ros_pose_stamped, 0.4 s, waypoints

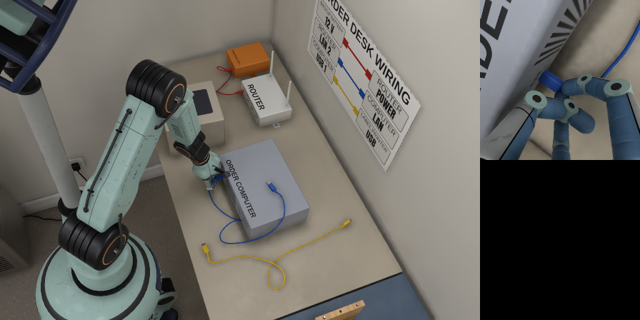R 347 250 28, 28 -1 -96, -96 -9 -27, 17, tips 0 28 102, 7 7 136, -8 7 136. Base. Camera 154 -513 1308, 19 52 -83, 94 -33 1
pose: {position: {x: 0.3469, y: 0.2504, z: 0.0284}, orientation: {x: -0.732, y: 0.667, z: -0.108, w: 0.089}}
gripper: {position: 0.0167}
thumb: {thumb_x: 0.0000, thumb_y: 0.0281, thumb_z: 0.1019}
index: {index_x: 0.0072, index_y: 0.0071, index_z: 0.1357}
middle: {middle_x: -0.0082, middle_y: 0.0070, middle_z: 0.1358}
base: {forward: 0.0000, left: 0.0000, turn_left: 0.000}

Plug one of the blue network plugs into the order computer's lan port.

pose: {position: {x: 0.3390, y: 0.2499, z: 0.0281}, orientation: {x: -0.732, y: 0.667, z: -0.109, w: 0.091}}
gripper: {position: 0.0004}
thumb: {thumb_x: 0.0000, thumb_y: 0.0280, thumb_z: 0.1020}
index: {index_x: -0.0026, index_y: -0.0011, index_z: 0.1277}
middle: {middle_x: 0.0021, middle_y: -0.0007, middle_z: 0.1279}
base: {forward: 0.0001, left: 0.0001, turn_left: 0.000}
